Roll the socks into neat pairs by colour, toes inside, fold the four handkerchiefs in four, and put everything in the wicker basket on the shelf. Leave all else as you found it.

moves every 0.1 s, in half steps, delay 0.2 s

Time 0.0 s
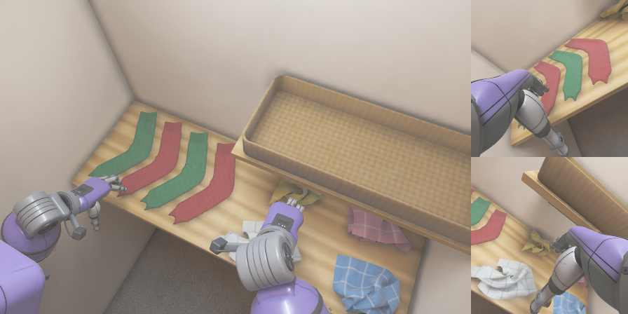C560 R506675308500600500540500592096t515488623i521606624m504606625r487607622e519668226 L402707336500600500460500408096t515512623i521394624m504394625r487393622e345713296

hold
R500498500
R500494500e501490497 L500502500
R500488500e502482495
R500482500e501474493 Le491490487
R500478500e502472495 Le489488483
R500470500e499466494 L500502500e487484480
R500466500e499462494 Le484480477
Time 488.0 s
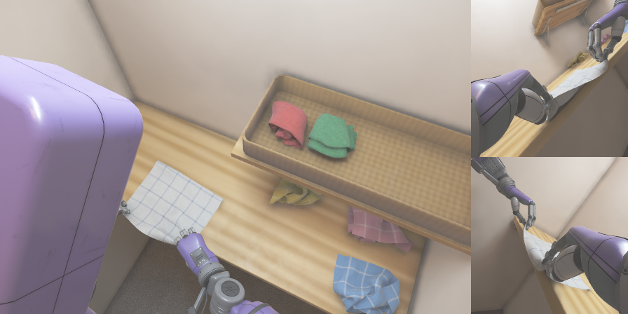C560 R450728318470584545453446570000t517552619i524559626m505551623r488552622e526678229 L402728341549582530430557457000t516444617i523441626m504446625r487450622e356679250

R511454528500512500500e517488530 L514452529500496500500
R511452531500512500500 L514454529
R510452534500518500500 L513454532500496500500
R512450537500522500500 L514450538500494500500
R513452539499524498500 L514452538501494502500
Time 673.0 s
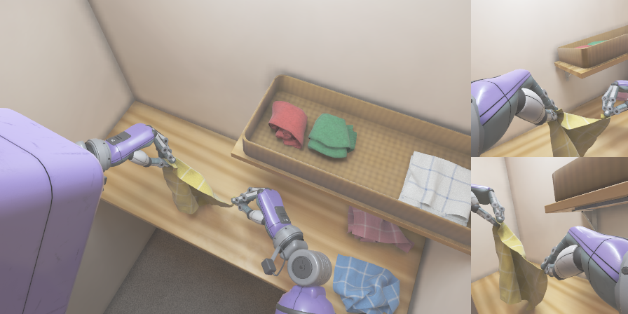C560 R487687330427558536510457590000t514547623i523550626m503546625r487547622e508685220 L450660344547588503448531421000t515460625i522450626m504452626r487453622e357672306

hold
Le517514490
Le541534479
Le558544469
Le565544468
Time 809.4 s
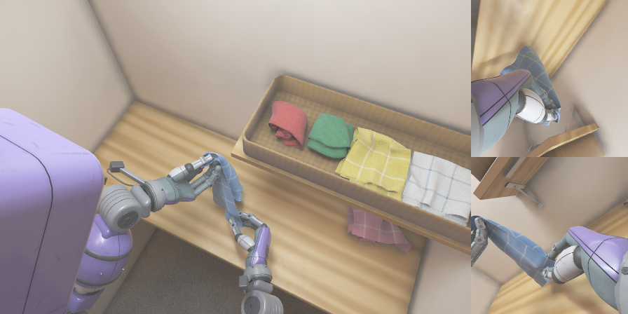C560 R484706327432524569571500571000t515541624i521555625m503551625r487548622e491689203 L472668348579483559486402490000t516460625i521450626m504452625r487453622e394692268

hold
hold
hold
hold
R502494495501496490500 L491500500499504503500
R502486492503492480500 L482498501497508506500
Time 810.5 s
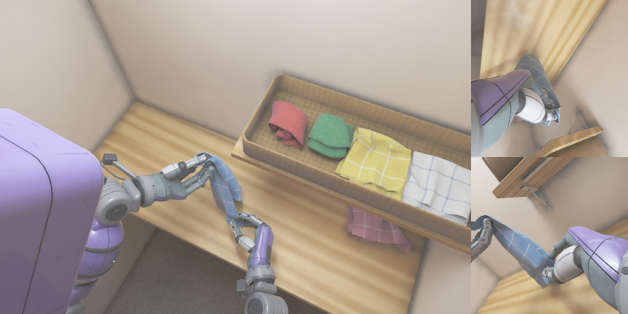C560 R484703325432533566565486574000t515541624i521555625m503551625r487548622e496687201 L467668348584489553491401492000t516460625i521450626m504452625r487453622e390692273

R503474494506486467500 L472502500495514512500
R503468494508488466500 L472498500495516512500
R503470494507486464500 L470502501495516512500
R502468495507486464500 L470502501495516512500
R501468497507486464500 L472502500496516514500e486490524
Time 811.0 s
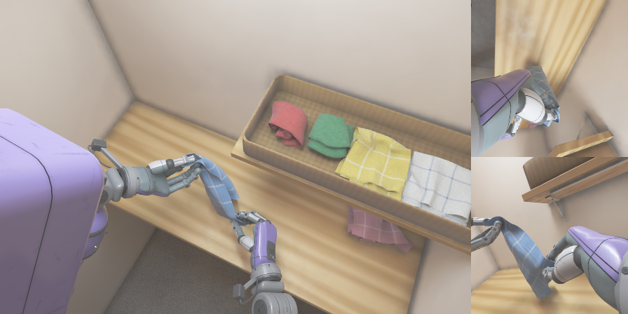C560 R485696322439551561548463580000t515541624i521555625m503551625r487548622e506683200 L460669348591500541501400497000t516460625i521450626m504452625r487453622e380690283

R501468497507486464500 L474502499496516514500e490490524
R501466497507486464500 L474504499495516512500
R499468498507486464500 L474506499495516512500
R499468498507488468500 L477504499495514512500
R500480500504492479500 L486502499498510508500
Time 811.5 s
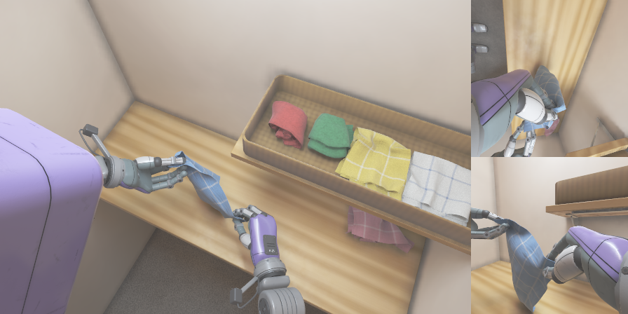C560 R486689321449564557525447581000t515541624i521555625m503551625r487548622e513679201 L454670347595511529511401500000t516460625i521450626m504452625r487453622e377688288

hold
R500500500 L500500500
L500500500
hold
hold
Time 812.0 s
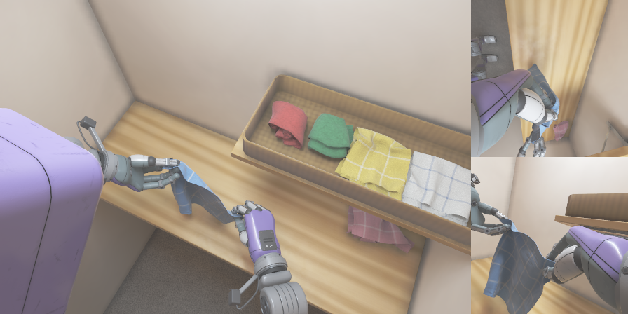C560 R486685321456570557511442580000t515541624i521555625m503551625r487548622e517677202 L451671346596516522517401500000t516460625i521450626m504452625r487453622e374686292

hold
hold
Re484510500
Re462526501
Re440536504
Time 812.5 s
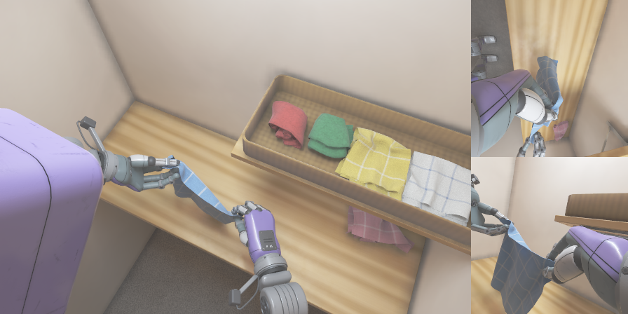C560 R486685321456570557511442580000t515541624i521555625m503551625r487548622e517677202 L450671346596516522517401500000t516460625i521450626m504452625r487453622e374686292

Re430538507
Re425536513
Re419534518
Re426528519
hold
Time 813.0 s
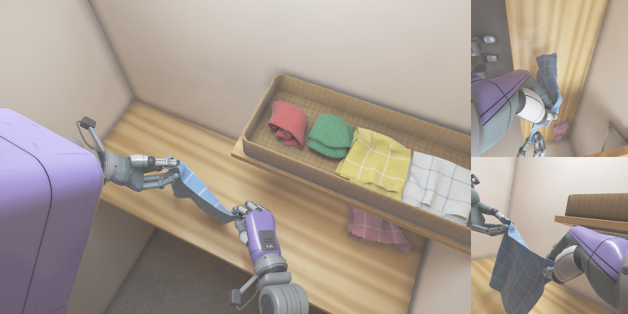C560 R486685321456570557512442580000t515541624i521555625m503551625r487548622e499687204 L451671346596516522517401500000t516460625i521450626m504452625r487453622e374686292

hold
hold
hold
hold
hold
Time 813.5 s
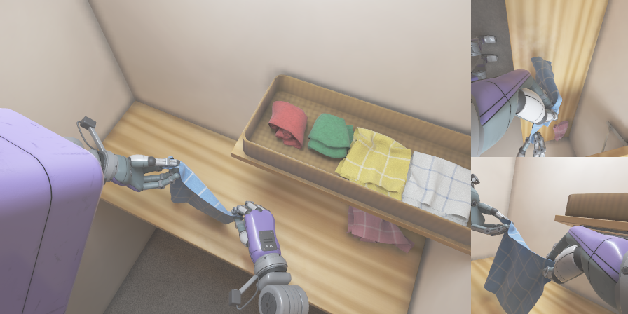C560 R486685321456570557512442580000t515541624i521555625m503551625r487548622e493689205 L451671346596516522517401500000t516460625i521450626m504452625r487453622e374686292

hold
hold
R500486500504494486500e508498507 L490502499498506505500
R498474501505490472500 L482506496496510509500
R499468503506488467500 L478506498495514512500
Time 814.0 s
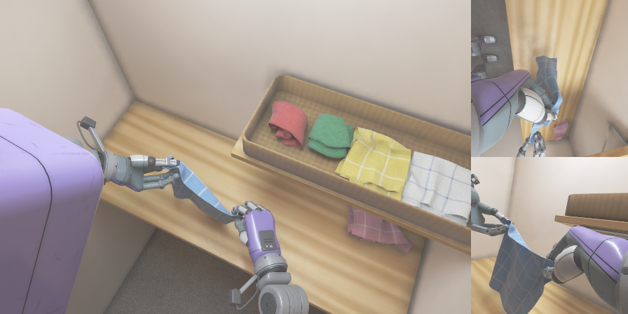C560 R486685321456570557511442580000t515541624i521555625m503551625r487548622e494689206 L450671346596517522517401500000t516460625i521450626m504452625r487453622e374686292

R499472503506488467500 L479508496495514512500
R499470503506488469500 L482506496497514511500e478486522
R497472504507488471500 L482506496496512509500e472484523
R497472506506488474500 L484506495496512509500e469480522
R497476506505490476500 L486506496498510508500e473482517
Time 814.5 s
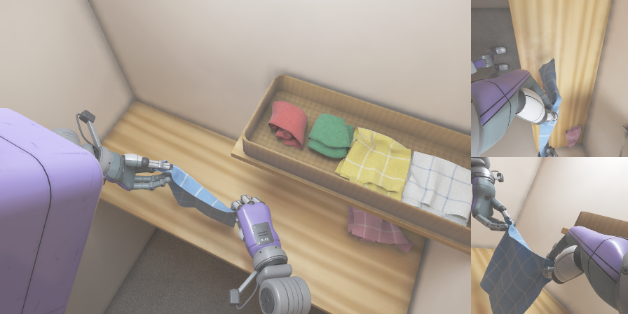C560 R487678322470576557488438577000t515541624i521555625m503551625r487548622e501687209 L446672345596526511526403501000t516460625i521450626m504452625r487453622e370683296

R497484504503494485500 L492502498498508505500
hold
hold
hold
hold
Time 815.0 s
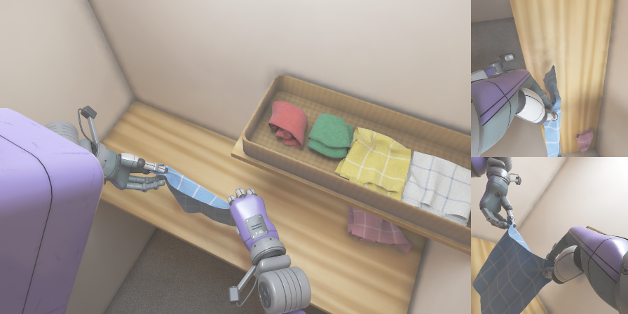C560 R486673323479579558472438574000t515541624i521555625m503551625r487548622e506686213 L443674344595531503531405501000t516460625i521450626m504452625r487453622e365680300

hold
hold
hold
hold
hold
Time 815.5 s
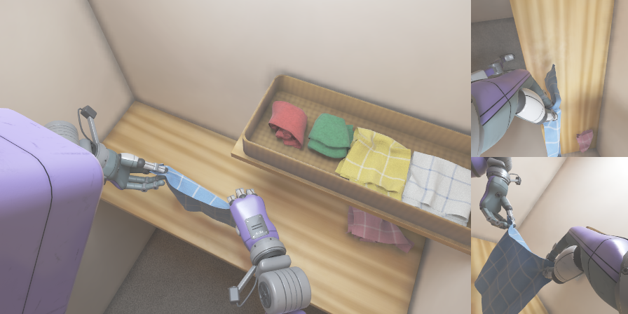C560 R486674323479579558473438574000t515541624i521555625m503551625r487548622e506686213 L443674344595531503531405501000t516460625i521450626m504452625r487453622e365680300

hold
hold
hold
hold
hold
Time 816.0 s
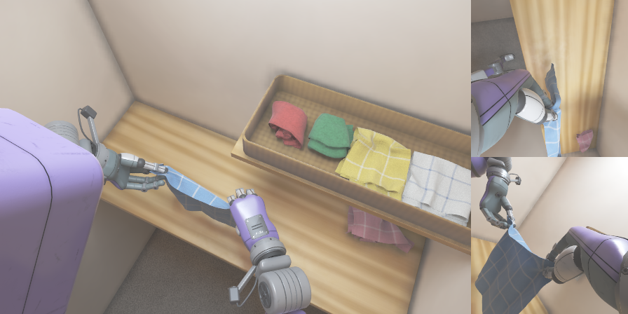C560 R486674323479579558473438574000t515541624i521555625m503551625r487548622e506686213 L443674344595531503531405501000t516460625i521450626m504452625r487453622e365680300

hold
R493502479503490501500 L490504483501504502500e473492497
R486506459503480501500 L479508463500510504500e449484492
R480510449504476503500 L474508453500514504500e447484487
R480512447504476503500 L473508451500516504500e446480485
R478518448506480503500 L474516450500516504500e444478481
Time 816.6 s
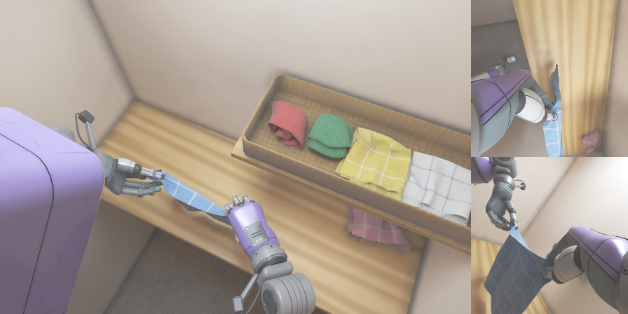C560 R484674316472577557465437569000t515541624i521555625m503551625r487548622e510682206 L440675338594533498533406499000t516460625i521450626m504452625r487453622e357678298

R477522447507482505500 L473520448500516504500e449482474
R476526445507484505500 L472524447498516505500
R477528447507486505500 L473526448499514507500
R483538461 L481538462500508509500
R490552478501500502500 L491548480502504512500
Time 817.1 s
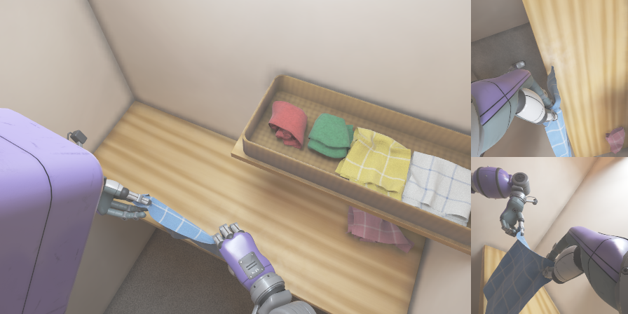C560 R478679304462573556458432560000t515542624i521555625m503551625r487548622e511678194 L434679326592537486536407495000t516460625i521450626m504452625r487453622e347674293

R494558490500504500500 L496554489503502514500
R496556493500506500500 L497552495503500514500
R504538507499508498500 L504538507502498512500
R510522522496512497500 L511522524501496511500
R514512533495514498500 L516510532500494509500
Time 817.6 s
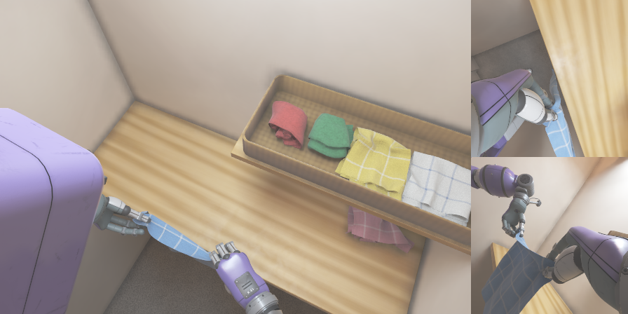C560 R476692300462572558460431560000t515542624i521555625m503551625r487548622e502678186 L432693321587547485547412492000t516460625i521450626m504452625r487453622e344675288

R515510535495516498500 L517510534499494507500
R515508535495516496500 L517508534501494506500
R515506535495516496500 L517508534501494506500
R517506534494516497500e475522528 L518506536500494504500
R518508536495516498500 L520508535500492504500
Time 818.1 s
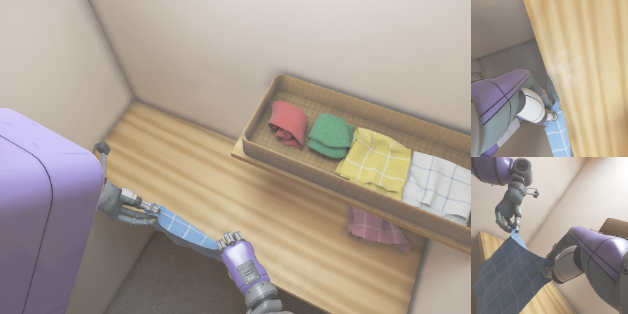C560 R480695308471575559466434567000t515542624i521555625m503551625r487548622e501681190 L435695329584553489552415493000t516460625i521450626m504452625r487453622e350676294

R516508537495516498500 L518506536502492503500
R516508537494518497500 L518508536501494506500
R516510537494518497500 L517510539501494506500
R517512539494520497500 L519512538501496506500
R518514540495520498500 L520514539501496506500
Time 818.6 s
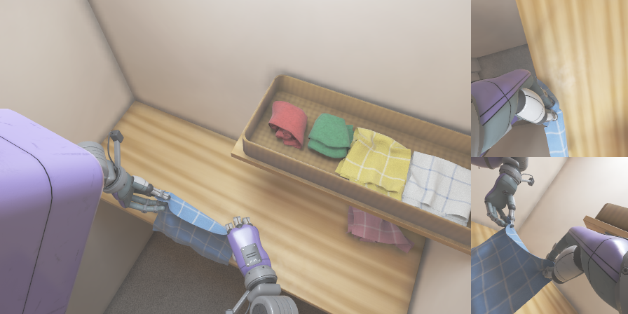C560 R485697318482579558476439575000t515542624i521555625m503551625r487548622e493688200 L440698340582557494557418496000t516460625i521450626m504452625r487453622e359677301

R518514540495520498500 L520514539501496506500
R518514540493520499500e464514543 L520516539501496506500
R516514541492520498500e475510542 L520514539501496506500
R515514540495518498500e489506538 L519514538499498507500
R516516537495516498500e494504533 L519516538499500507500
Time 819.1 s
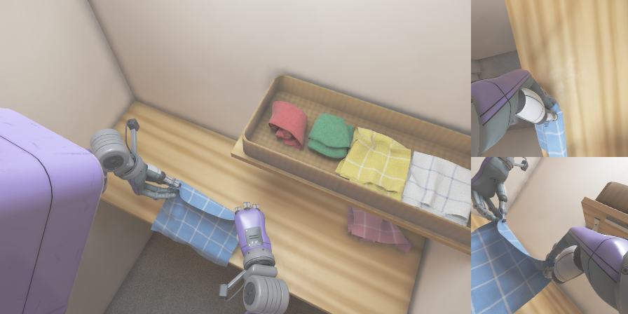C560 R490701328493583556490444582000t515542624i521555625m503551625r487548622e484691211 L445702350579561497561421498000t516460625i521450626m504452625r487453622e368676307

R517518534493516499500e495504535 L518518536501500506500
R516516537493518499500e496502537 L518516536501498506500
R513518536493518499500e496502537 L515518535501498506500
R515516535495516498500e495500535 L517516534501500506500
R508518518496512500500e495500519 L509518520501500506500
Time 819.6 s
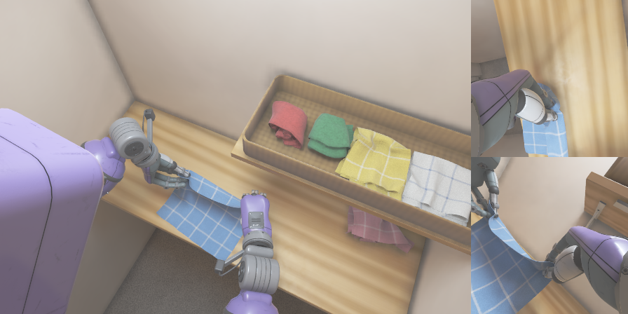C560 R494705337500585552501448585000t515542624i521555625m503551625r487548622e483692219 L450705358576565497565424498000t516460625i521450626m504452625r487453622e374675312

R502516503497508499500e497500504 L503516505501500506500
R497518495497504499500e496502493 L496518493500500504500
R498516492497504499500e498500492 L497516490500500504500
R495514487e501500486 L493512488500500504500
R492510482e504500479 L492508482500500504500
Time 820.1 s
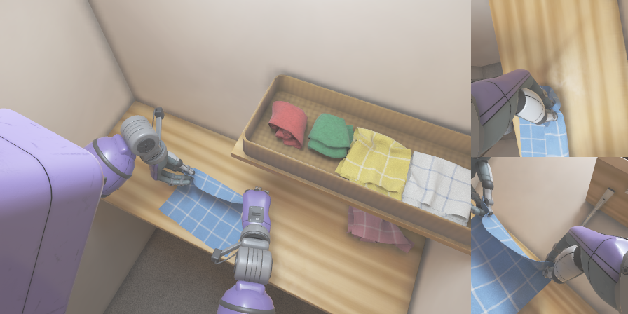C560 R495710339505587549508451587000t515542624i521555625m503551625r487548622e482692223 L451710361573569497569427497000t516460625i521450626m504452625r487453622e378674314

R489508476497500499500e505500476 L489506476501500506500
R490502478e505498481 L490504478500500504500
R492504486498500501500e504498486 L492504486
hold
R500500500
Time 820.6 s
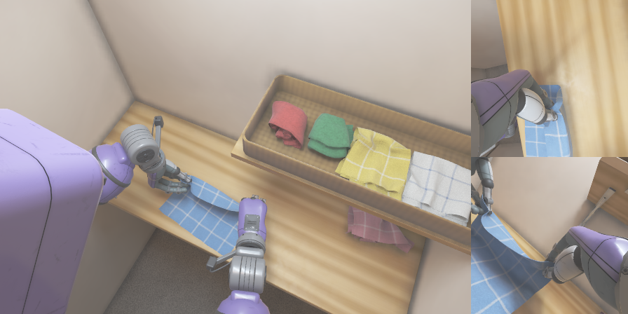C560 R493712335505588547508453588000t515542624i521555625m503551625r487548622e483692218 L449712356570572498572430497000t516460625i521450626m504452625r487453622e376675312

hold
hold
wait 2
R486506492500508500500e475502493 L498502508499502503500
R471512484500514500500e452502484 L493506516500506504500
R460516479500518500500e436500481 L490510519501508506500
